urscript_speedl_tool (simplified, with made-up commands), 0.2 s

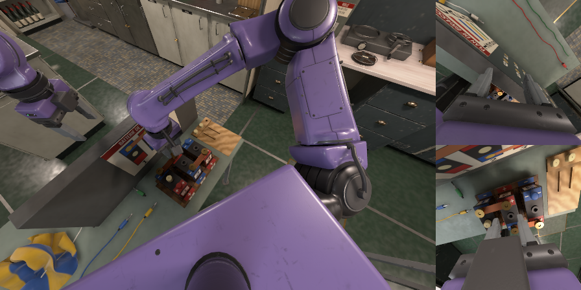R -159 459 226, -1 100 0, 64 1 77, 38. L -384 343 245, 0 100 0, 2 0 100, 66. Base. Head -27 62. Camera 666, 0 88 47, 100 0 0

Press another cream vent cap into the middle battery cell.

right: speedl(in_tool([0.089, 0.210, -0.014, -0.01, -0.03, -0.11]), a=5)
right: rq_move(151)
left: speedl(in_tool([0.000, 0.000, 0.000, 0.00, 0.00, 0.00]), a=5)
left: rq_move(76)
set_base([0.000, 0.000, 0.00])
set_head([0.00, 0.00])
